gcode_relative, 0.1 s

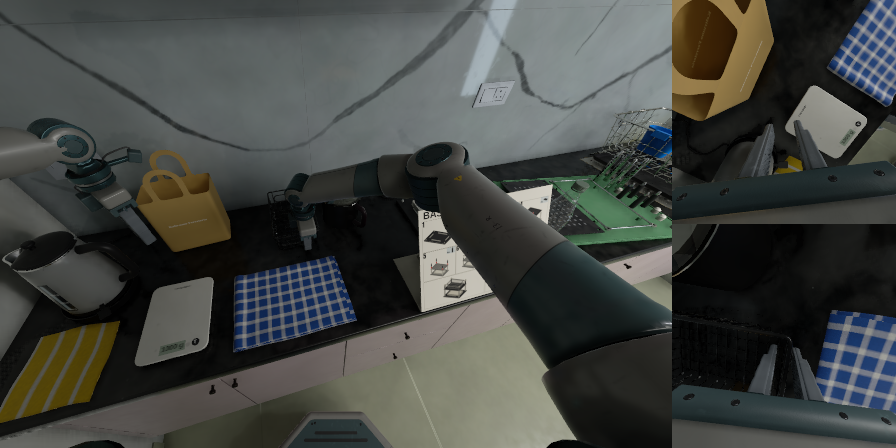R 674 103 878, 14 4 -99, -95 -27 -14, 24. L 552 498 1055, 0 -1 -100, -58 -82 0, 34. Base. Head 0 46. Camera 137 3 1529, 69 0 -72, 0 -100 0

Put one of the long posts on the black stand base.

G4 P0
